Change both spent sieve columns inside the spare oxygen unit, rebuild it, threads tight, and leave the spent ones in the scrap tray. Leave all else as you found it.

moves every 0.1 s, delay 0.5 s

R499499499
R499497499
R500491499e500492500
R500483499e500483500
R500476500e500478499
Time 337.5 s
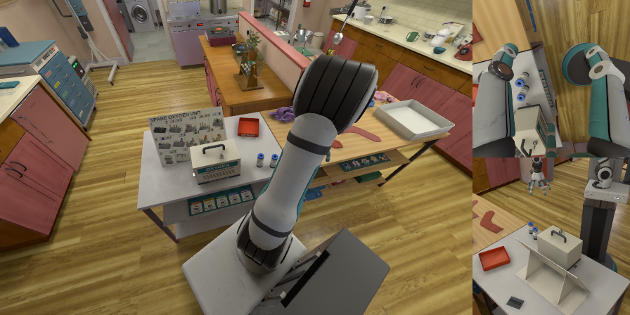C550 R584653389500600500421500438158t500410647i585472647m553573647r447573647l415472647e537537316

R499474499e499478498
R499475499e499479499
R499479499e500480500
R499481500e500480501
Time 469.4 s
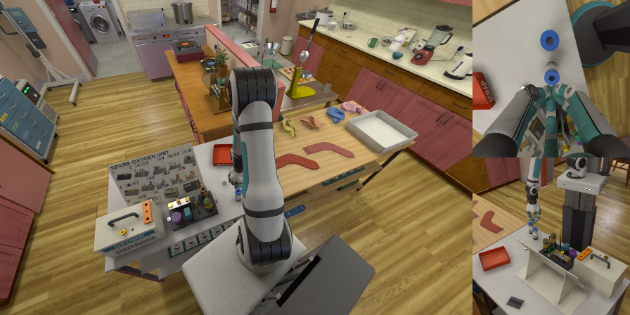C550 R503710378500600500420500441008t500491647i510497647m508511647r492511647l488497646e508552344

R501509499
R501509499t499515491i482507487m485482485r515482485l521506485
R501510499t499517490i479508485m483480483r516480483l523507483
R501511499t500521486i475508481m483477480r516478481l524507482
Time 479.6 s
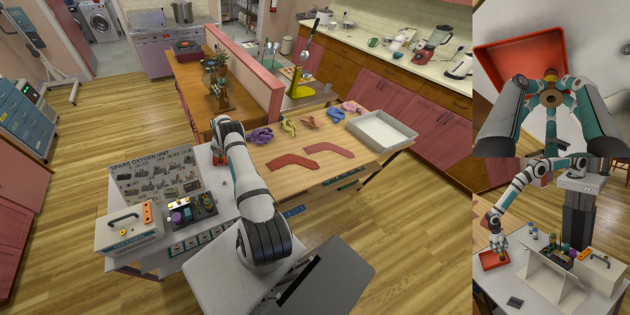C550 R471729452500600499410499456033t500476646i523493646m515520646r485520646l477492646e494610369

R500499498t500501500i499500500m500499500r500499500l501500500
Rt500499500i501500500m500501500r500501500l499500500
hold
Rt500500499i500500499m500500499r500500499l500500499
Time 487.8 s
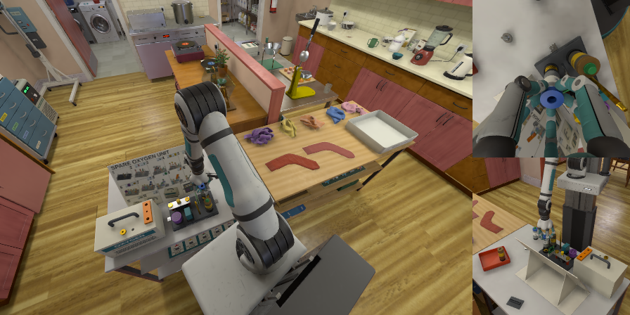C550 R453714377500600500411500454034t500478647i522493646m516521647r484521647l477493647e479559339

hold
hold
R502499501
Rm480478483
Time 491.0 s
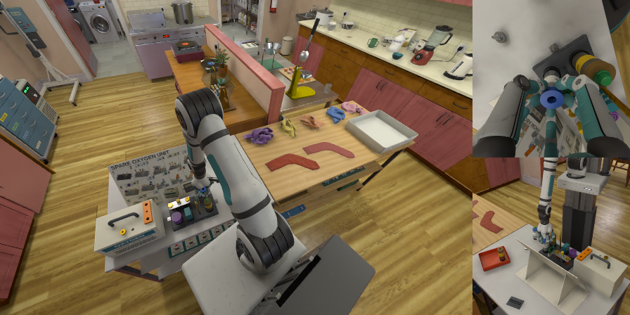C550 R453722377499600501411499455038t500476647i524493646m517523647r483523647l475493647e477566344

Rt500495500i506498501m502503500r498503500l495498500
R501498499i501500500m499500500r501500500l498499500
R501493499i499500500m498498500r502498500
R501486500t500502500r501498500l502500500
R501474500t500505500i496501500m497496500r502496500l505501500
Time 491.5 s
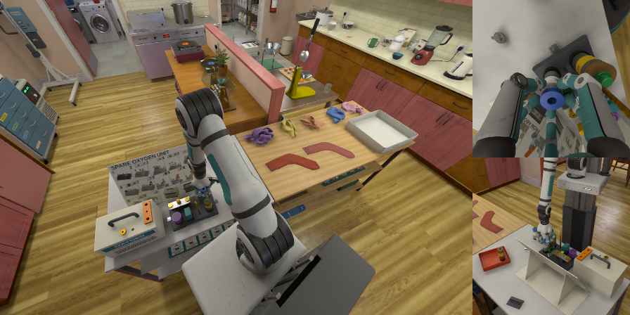C550 R453722377499600501411499455047t500471647i528491646m519526647r481526647l472491647e477566344

R501463499500501500500t500508500i493502500m496494500r504494500l508502500
R503457495500503500500t500510500i490503500m494492500r506492500l510503500
R505458490500505500500t500505500i490503500m497495500l505502500
R507468483500506499500t500505500i495502500m497495500r504495500l505502500
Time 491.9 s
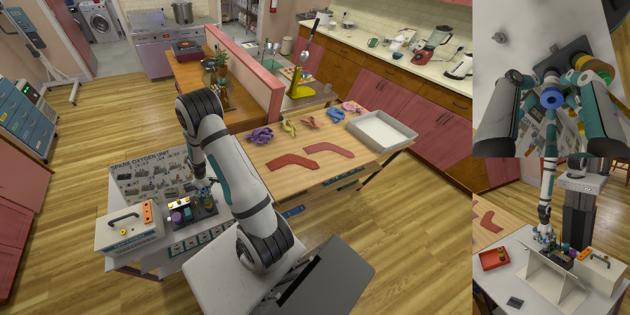C550 R453721377499600501411499455054t500466647i533489646m521529647r479529647l467490647e477565343

R510482476499506499500t500501499i499500499m499498499r501499499l501501499
R512500471499506500500t500506497i493502496m494492496r505493496l509503496
R512515470499506500500t500501500i499500500m499498500r501498500l501500500
R510528475499506499500t500502500i497501499m498497499r502497499l503501499
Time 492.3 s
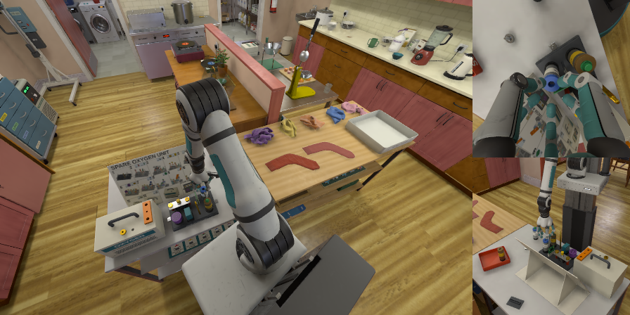C550 R453707376499600501410499457039t500474647i527491647m516523647r483523647l474491647e482554335

R508534482500506499500t500507497i490504495m493491495r507491495l510503495
R505530490500504500500t500515492i480507489m487483488r512483488l520506488
R503521496t500498502i503499503m501502503r499502503l498499503
R502513499t500497505i506498506m503504506r497504506l494499506
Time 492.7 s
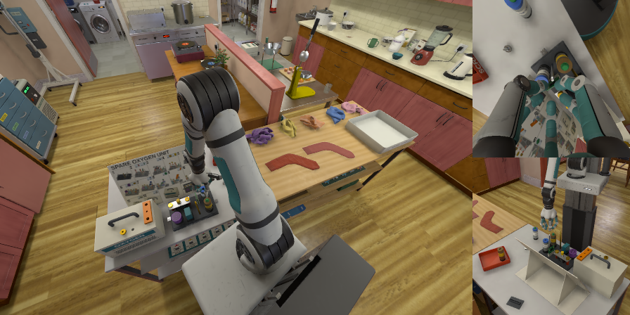C550 R457699367499600501406500465027t500479645i521493645m513517646r487518646l480493645e486546327

R501507500t500498504i504499505m502503505r498503505l496499505
R501503500t500503501i499501502m498498501r501498501l501501502
Rt500506500i496502500m497495500r503496500l504501500
Rt500506500i495502500m497495500r503496500l505502500
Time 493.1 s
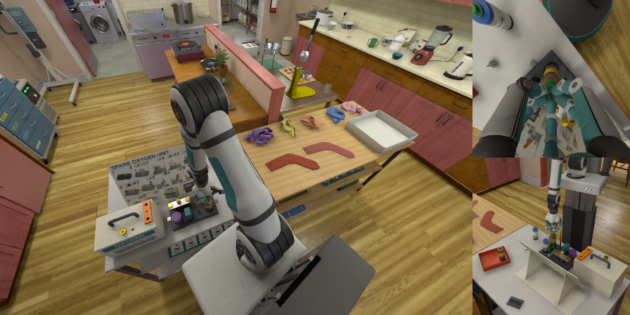C550 R460712358500600500404500473006t500487642i511496641m506508641r494509641l490496641e480553332

Rt500500499i495502500m499499500r500500499l501500500
Ri494502500r500500499l500500499
Rt500508496i493502495m494491494r506492495l509503495
Rt500518491i482506487m487481486r513482487l521507487
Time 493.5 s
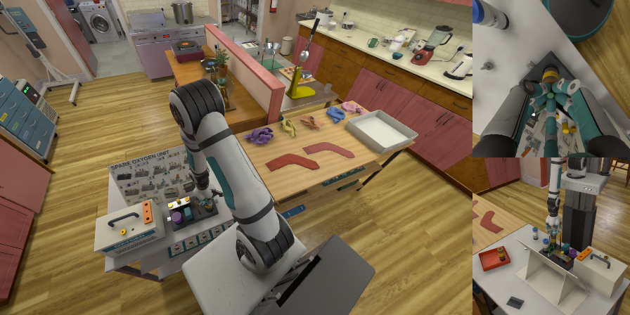C550 R460716358500600500404500473014t500485647i515495647m508512647r491512647l485495647e478556335

Rt500523487i473509478m482474478r518475479l530510479
Rt500519489i478507484m485479483r515479484l524508484
R501499500i478507484m484479482r515478483l524508483
R501497500t500519488i477507483m484478481r515478482l525508482
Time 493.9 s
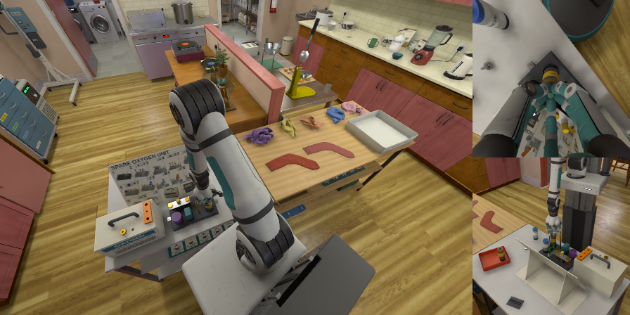C550 R460716358500600500404500473012t500486647i512496648m507511648r491512647l486495648e478556335

R501494500r516477481
R501491500t500521486i475508481m482477479r517476479l527509480
R502490499t500523484i473508478m481474476r518474476l530510477
R502489499t500525483i471509476m480473473r519472474l532510475
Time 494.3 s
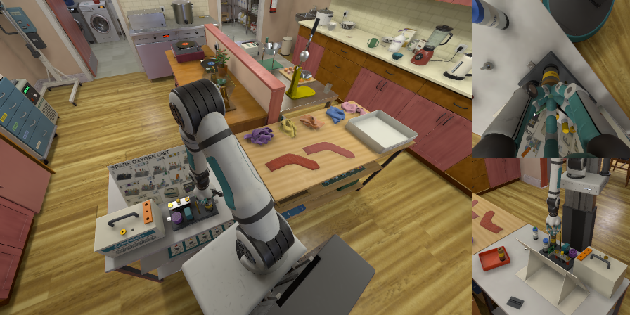C550 R460716358500600500404500473007t500489647i510497646m506509647r493510647l488496647e478556335

R501490500
R501494500
Rm480473474
hold
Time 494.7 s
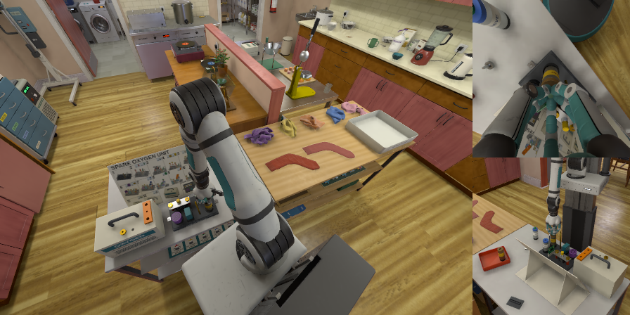C550 R460714358500600500404500473007t500489647i510497646m507509647r493510647l488496647e479554334

hold
R501493501500499500500t500524484i473508479m480474475r519473475l530510476
R500486504500497500500t500523484i474508480m481475476r518474476l529510477
R496479512500493500500t500522485i475508481m481475477r518474477l529509478
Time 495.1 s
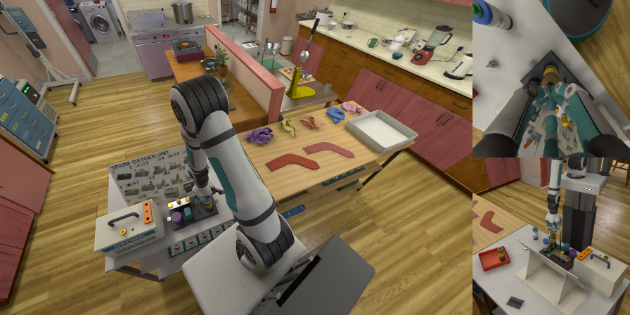C550 R460711358500600500404500473007t500489647i510497646m506509647r493510647l488496647e481552332

R492475522500488500500m482476478l528509479
R489479529500486500500i476508482r517475478
R488489531500487500500
R490506526500488500500t501522486m482477479l527509480
R493520520500488500500i477507483
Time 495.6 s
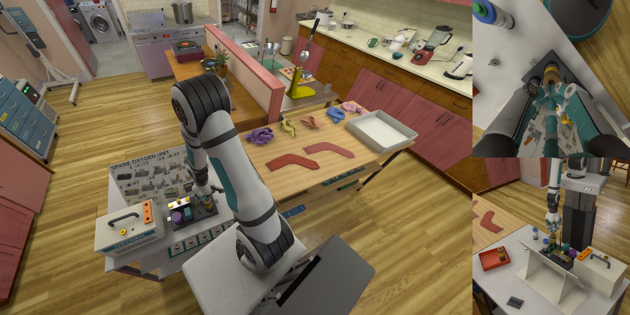C550 R460708359500600500404500471007t500489647i510497646m507509647r493510647l488496647e482550330

R497528511500490500500
R500528504500493501500
R501521501501496501500
R501513500
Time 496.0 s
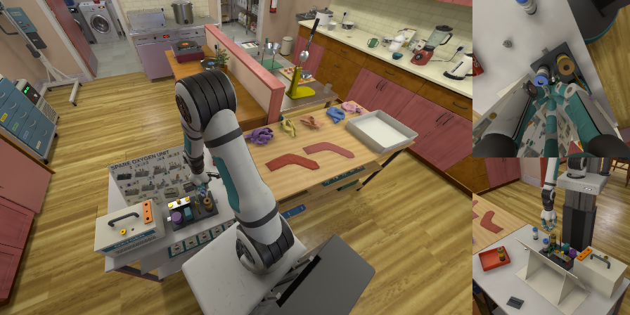C550 R455700371500600500412500453007t500489647i510497646m507509647r493510647l488496647e484549330

R501509499
R501509499
R501510500t501522485i478507484
R502511499
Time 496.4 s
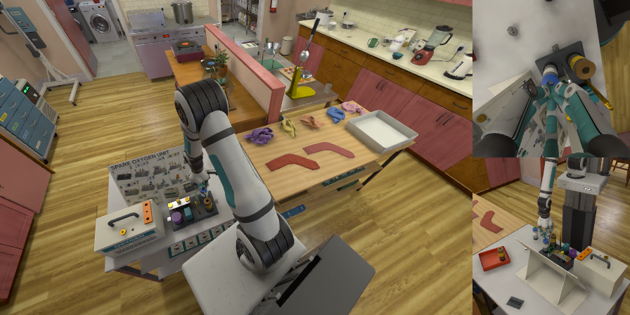C550 R453711376500600499420500441007t500489647i510497646m506509647r493510647l488496647e480558338

R502511499t500521487i475508481m483476479r516476480
R502512499
R502513499
R502512499
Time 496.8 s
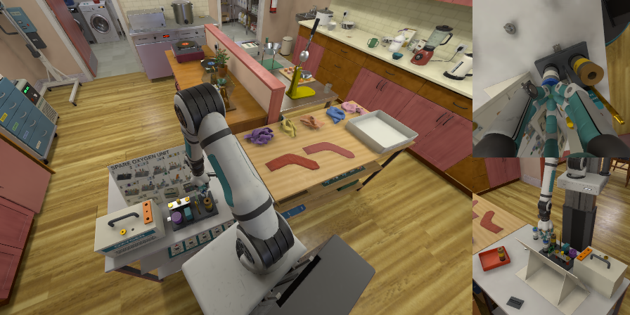C550 R452715377500600500420500440007t500489647i510497646m507509647r493510647l488496647e478561340

R502507499
R502502499
R502501499
hold
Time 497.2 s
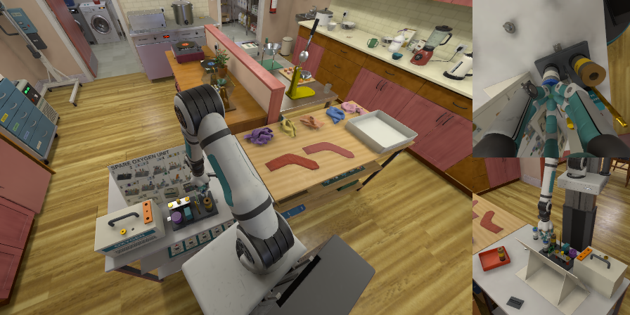C550 R451716378499600501420500440007t500489647i510497646m507509647r493510647l488496647e477562342

hold
R502500499500501499500t500511494i487504491m491487491r509487491l515505491
Rt500500499i499500500m500499500r500499500l501500500
R502500499500501500500t500499500i501500500m500501500r500501500l499500500
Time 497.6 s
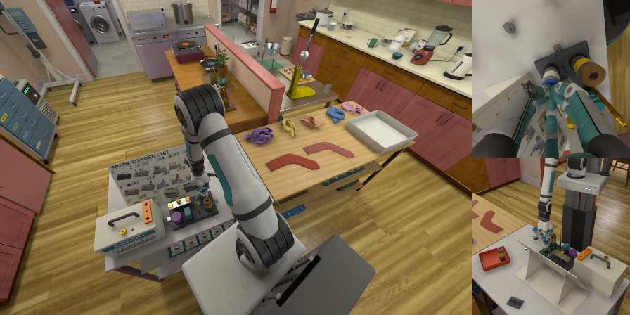C550 R452716377499600500420500440007t500489647i510497646m507509647r493510647l488496647e478561341

R502500499m500501500r500501500
Rt500500499i500500499r500500499l500500499
Rt500499499i501500499m500501499r499500499l499500499
Rt500495499i504499499m503504499r497503499l496498499
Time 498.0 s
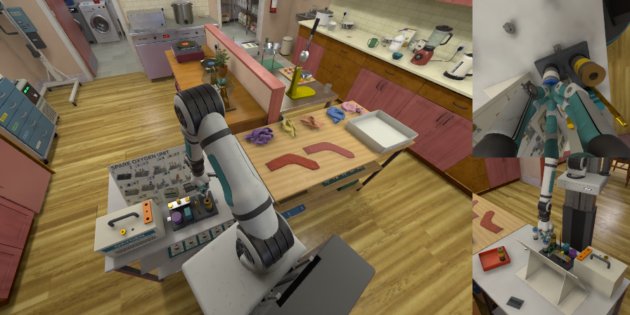C550 R452716377500600500420500440007t500489647i510497646m507509647r493510647l488496647e478561341

Rt500491500i508497500m506508499r495507499l492497499
Rt500490500i510496501m507509500r493509500l490497500
Rt500494500m504506500r496505500l494498500
hold
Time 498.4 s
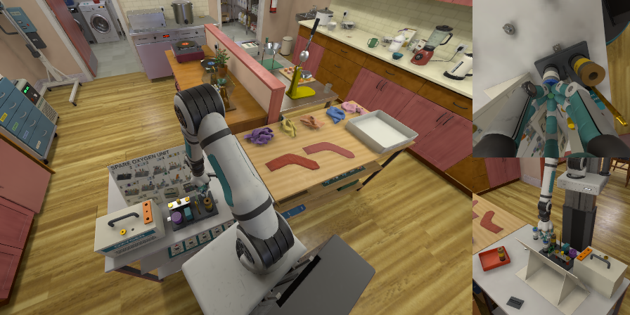C550 R452716377500600500420500441012t500486647i512496647m508511648r492512647l486496647e478561340

R501498500i501500500
R501493500l501500500
R502486499t500498500i502500499m501501500r499501500l499500500
R503475495500504500500t500495500i505498500m503504500r497504500l495499500
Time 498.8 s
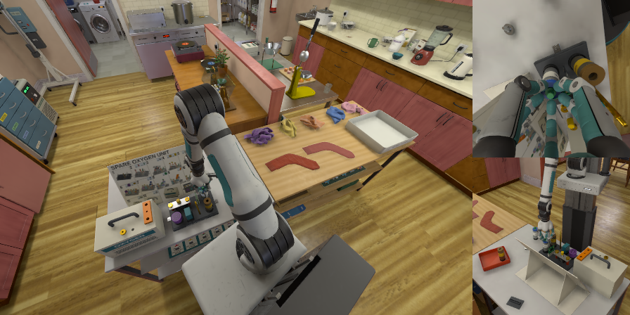C550 R452716376500600500420500441030t500477647i520493647m513518647r487519646l478493646e478561340

R505467490500509500500t500492500i508497500m505507500r495507500l492497500
R510469478500513500500t500492500i508497500m505507500r495507500l492497500
R514476468500516500500
R516489464500515500500
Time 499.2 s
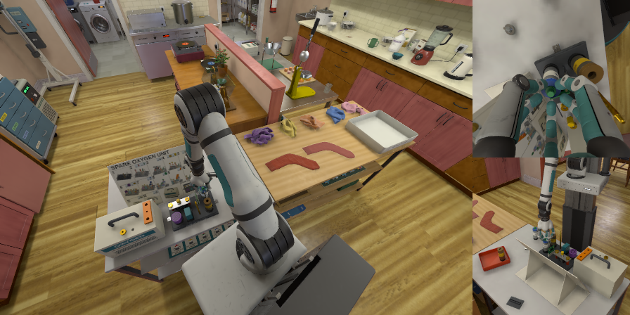C550 R453714376500600500419500441032t500476647i523493647m514520647r486520646l477492646e479561340

R515503466499513500500
R510516479499509500500
R504525493
R501533499500501500500
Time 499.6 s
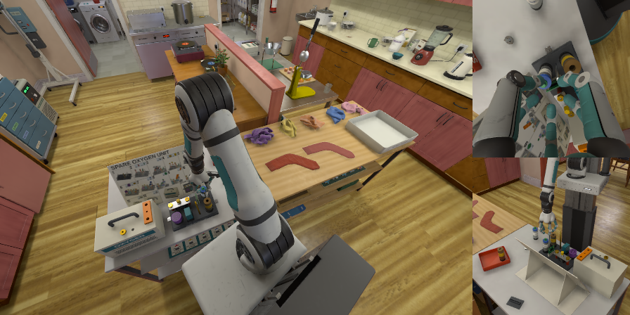C550 R455702370500600501411500454049t500467647i530490646m519526646r481526646l469490646e483551332

R501537500
R501530500
R501520500t500502500i499500500m499499500r500499500l501500500
R502512500t500505500i496501500m497496500r502496500l504501500
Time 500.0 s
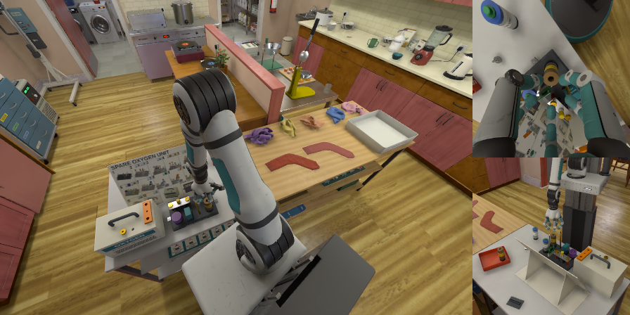C550 R460705359500600500405500469052t500466647i532489646m520528647r480528646l468489646e484547327

R502507499t500505500
Rt500505500i496502500m497496500r503497500l504502500
Rt500505500i496502500m497496500r503497500l504502500
R501499500t500505500i496502500m497496500r503497500l504501500
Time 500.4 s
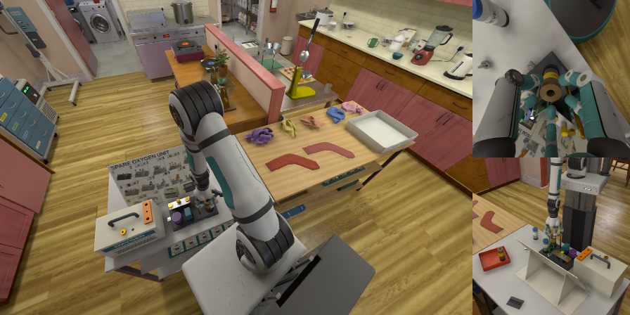C550 R460719358500600500405500470052t500466647i532489646m520528647r480528646l468489646e478557336

Rt500505500i496501500m497496500r503496500l504501500
Rt500500499i496501500m497496500r503496500l499500500
Rt500499499i495501500m500500499r499500500l499500500
Rt500503499i499500500m499498499r501498499l501500500
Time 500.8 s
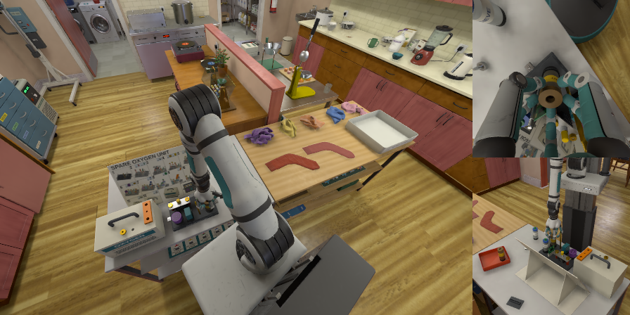C550 R460722358500600500405500470042t500472647i528491646m517523647r482524646l472491646e476560338

Rt500511496i491503495m493490494r507490494l512504495
R501499500t500516493i483506490m488484490r512483490l520506490
R501496500t500515493i483506490m488483490r513483490l519506490
R501491500t500516492i482506490m487482489r513482489l520507490
R501483500t500517491i480507488m486481487r514480487l522508488
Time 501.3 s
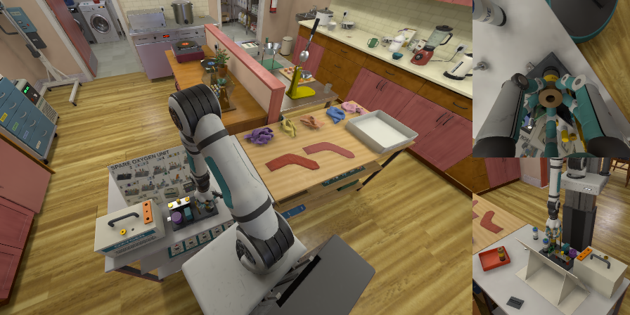C550 R460722358500600500405500470037t500473647i524492647m515521647r484522647l473491647e476560338

R502476500t500519490i477507486m484479485r515478485l524508486
R509465501t500520490i477508486m484478485r516477485l525509486
R517459504
R528462508
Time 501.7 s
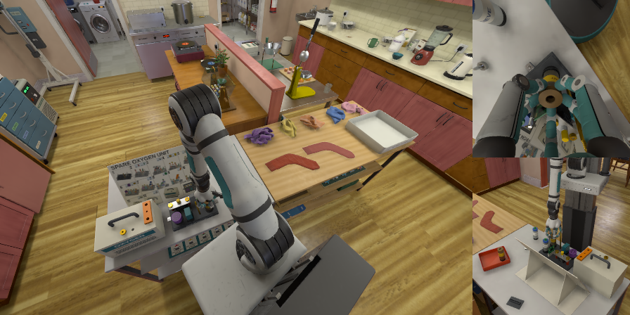C550 R460721358500600500405500470033t500476646i522493646m514520646r485521646l475492646e476560338

R538468512499499500500
R544475517
R546481520
R546486523500499499500
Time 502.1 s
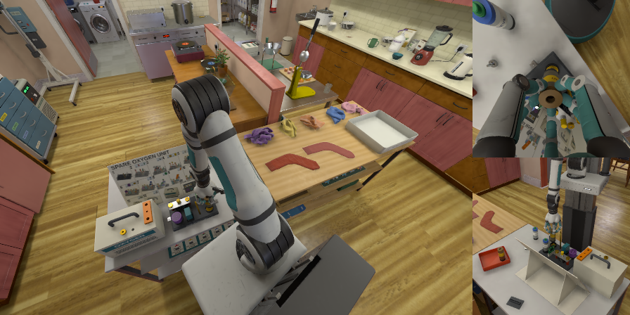C550 R462709359500600501405500470033t500476646i522493645m514519646r485521646l475492646e482552332

R545490526
R543495530
R541498534501499500500m483479484r515476484l525508485
R538501538
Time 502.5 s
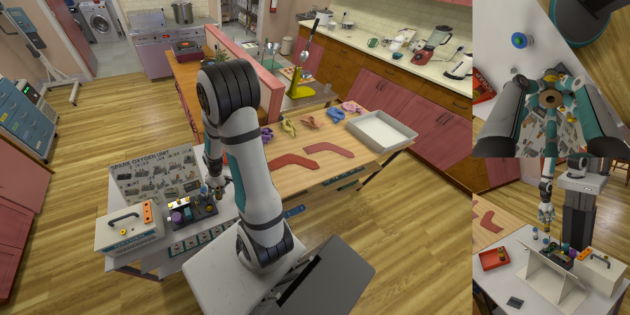C550 R478696365499600500405499469033t500476646i522493645m514519646r486521646l475492646e496542326

R533504541500499499500
R526507544500499499500
R520509547
R514511548
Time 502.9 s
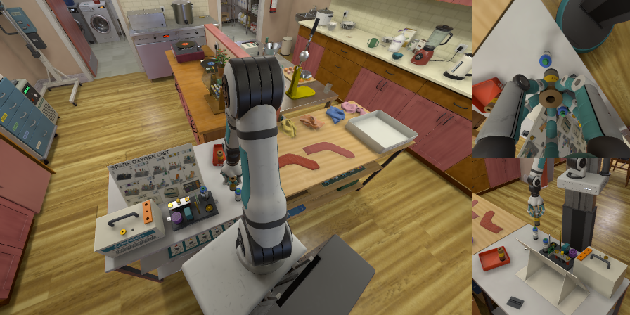C550 R497693377500600500405500468033t500476646i522493645m514519646r486521646l476492646e507541328

R507512549501499499500
R499513549
R493513548501499500500
R488513547
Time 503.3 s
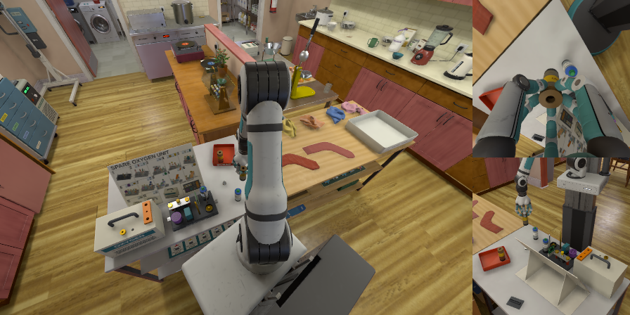C550 R510695396500600500406499466033t500476646i522493645m514520646r485521646l476492646e513547338

R484514546m483479485l525510485
R479514544501499500500
R476513543
R473513541
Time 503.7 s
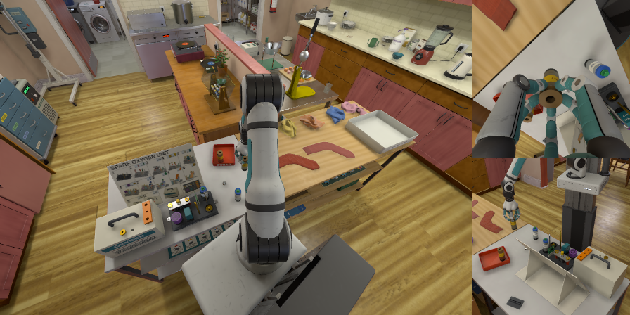C550 R512701418500600499406500465033t500476646i522493645m514520646r485521646l476492646e515559351

R471513539501499500500
R470512536
R472511531
R480508521
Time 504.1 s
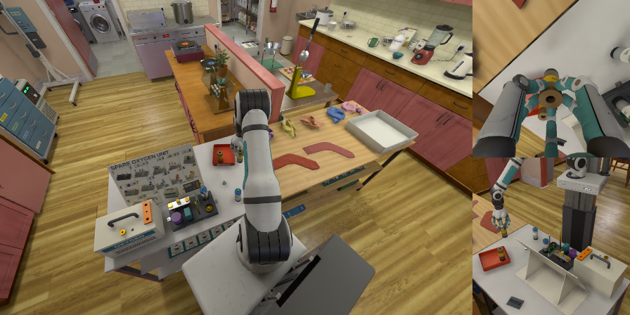C550 R504708438500600499407500464033t500476646i522493645m514520646r485521646l475492646e511575361

R489504511
R495500505
R497499502
hold
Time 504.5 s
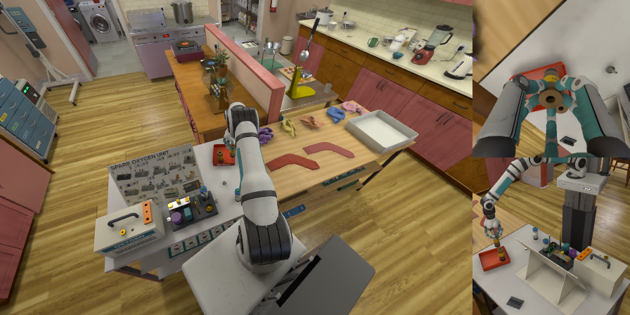C550 R492714455501600499407500463033t500476646i522493645m514520646r485521646l475492646e505595369

hold
hold
hold
hold
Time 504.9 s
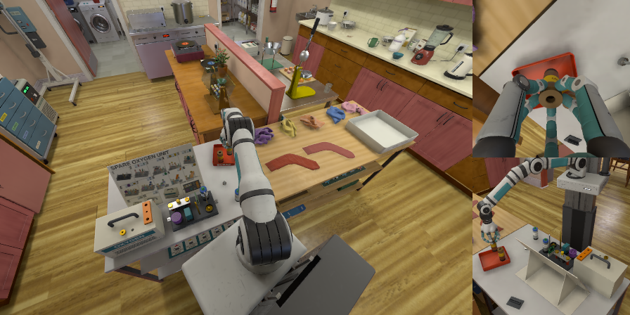C550 R487717460501600500407500463033t500476646i522493645m514520646r485521646l475492646e502607370

R500498498
R500497497
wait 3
R500504499
R500510499500500501500
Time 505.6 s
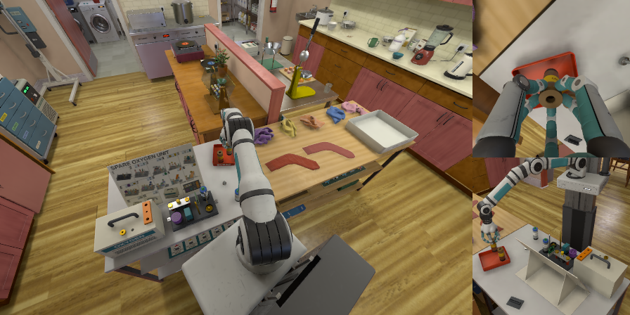C550 R487717460500600500407500463033t500476646i522493645m514520646r485521646l475492646e502607370

R500519498501500501500
R501523499
R500521498i478507487m484479485l525511485
R500513499
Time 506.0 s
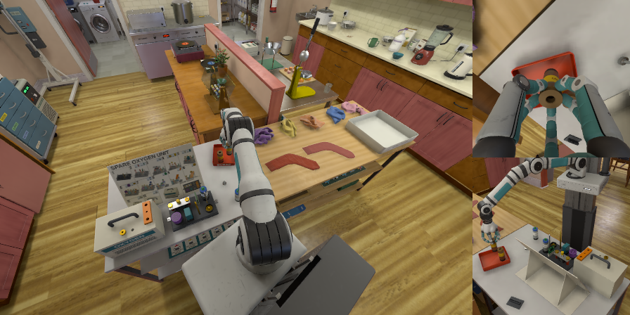C550 R487717460500600500407500463033t500476646i522493645m514520646r485521646l475492646e502606370

R500507499
R501503498
hold
hold
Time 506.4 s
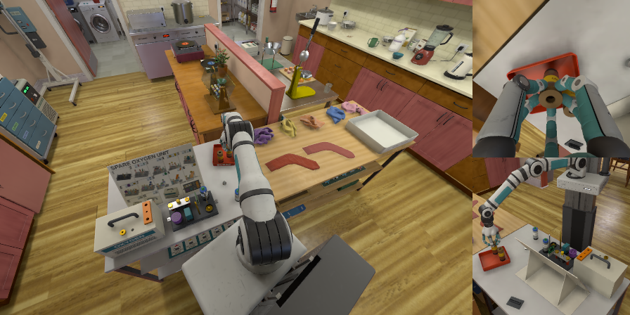C550 R487725460500600501407500463033t500476646i522493645m514520646r485521646l475492646e502613371

hold
Rt500510495i488504494m491489493r508487493l513505493
R500500499500501500500t500500501i499500500m500499500r500499500l501500500
Rt500499500i501500500m500501500r500501500l499500500
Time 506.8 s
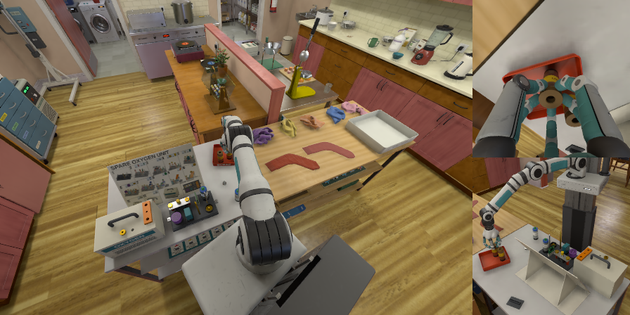C550 R487729460500600501407500463033t500476646i522493645m514520646r485521646l475493646e502617371

R500500498
Rt500500499i500500499m500500499r500500499
Rt500499500i501500500m501500500l499500500
Rt500495500i504498500m503504500r497503500l496499500
Rt500490500i509497500m505507500r494506500l492497500
Rt500492499i507497500r495505500
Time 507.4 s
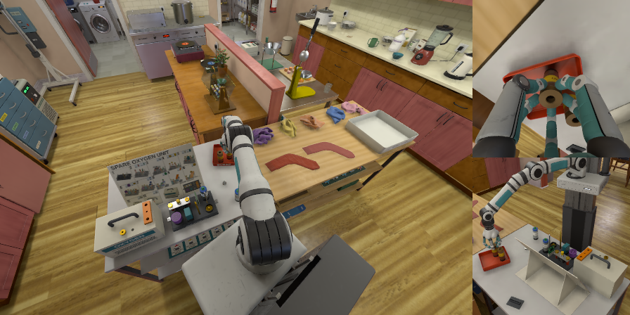C550 R487729460499600501407500464037t500475647i524493646m515521647r484523647l474492647e502617371

Rt500497500m502503500r498502500l497499500
R500497499i502500501l501500500
R500493499l501500500
R500487498
R500477498
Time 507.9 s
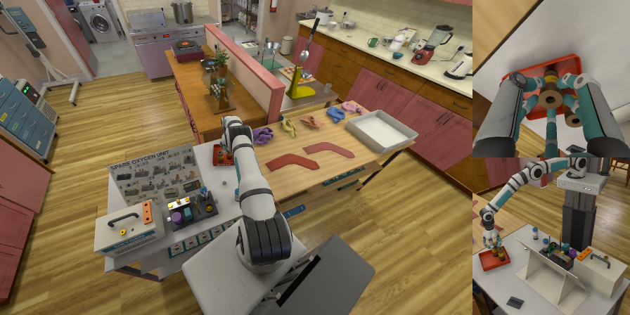C550 R487729460500600501407500464046t500469647i528491646m518524646r482526646l470491646e502617371

R501470497
R503471485
R505475472
R507478462
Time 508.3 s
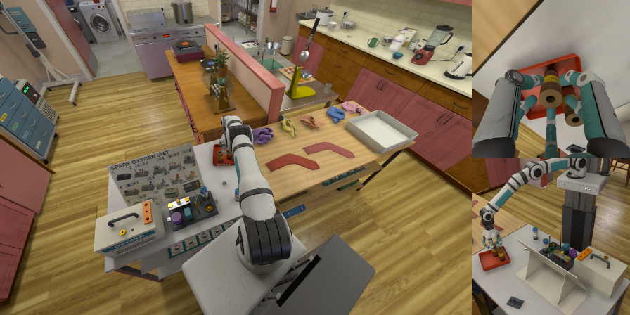C550 R487728460500600501407500464052t500466647i533490647m520527646r480528646l467490646e502616371

R508482457
R509487453
R509491452
R509493451
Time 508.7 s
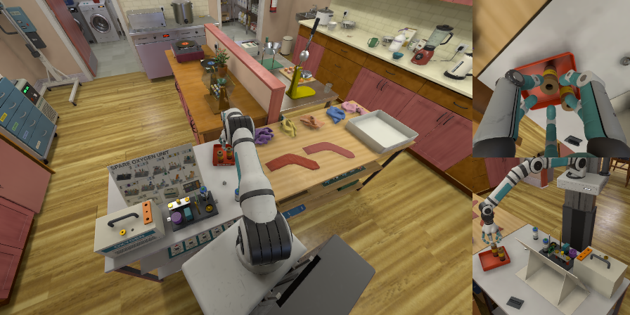C550 R487718457499600501407500464052t500466647i533490647m520528646r480528646l467489646e503602370

R509495451
R510497451
R510498451
R509499451
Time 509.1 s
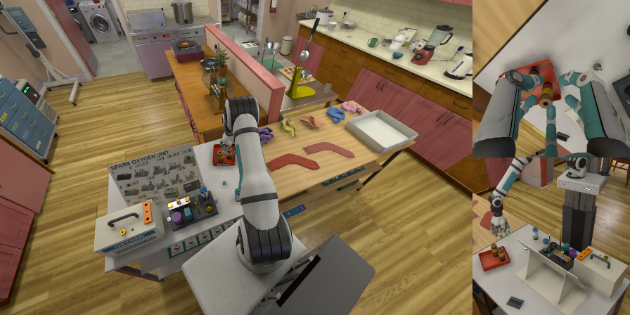C550 R490710440499600502407500464052t500466647i533490647m520528646r480528646l467489646e504580363

R509500451499500500500
R510502452
R510503452499500499500
R509504454
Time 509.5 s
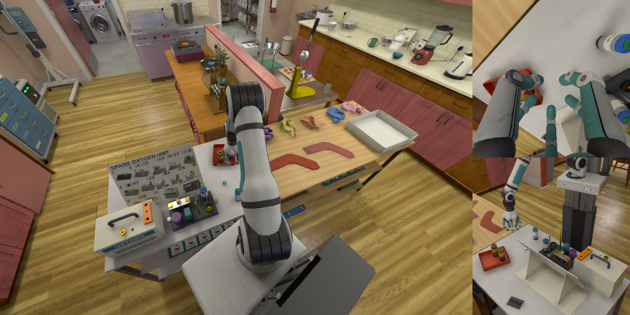C550 R494708419499600502407500464052t500466647i533490647m520528646r480528646l467489646e505566355

R508505458
R506505467
R504504480
R502503490
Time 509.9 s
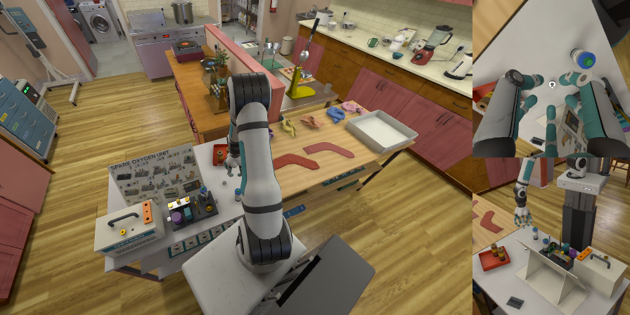C550 R498708398499600501407500464052t500466647i533490647m520528646r480528646l467489646e507557348

R502502495
hold
R501500499
hold
